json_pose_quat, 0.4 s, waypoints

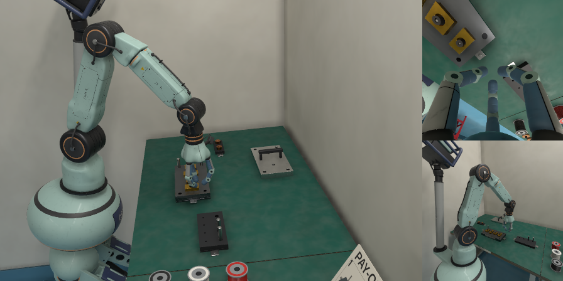R 346 -121 102, -1 1 -100, 38 -92 -1, 21, tips 0 -18 146, 16 9 146, -16 9 146. Base. Camera 369 -1341 817, 2 91 -42, 100 -6 -7
{"arm": {"position": [0.346, -0.121, 0.102], "rotation": [0.005, -0.981, -0.196, 0.002], "gripper": 0.021, "thumb": [0.000, -0.018, 0.146], "index": [0.016, 0.009, 0.146], "middle": [-0.016, 0.009, 0.146]}, "base": [0.000, 0.000, 0.000]}

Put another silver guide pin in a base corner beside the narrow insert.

{"arm": {"position": [0.392, -0.274, 0.095], "rotation": [0.004, -0.981, -0.196, 0.002], "middle": [-0.016, 0.009, 0.147]}}
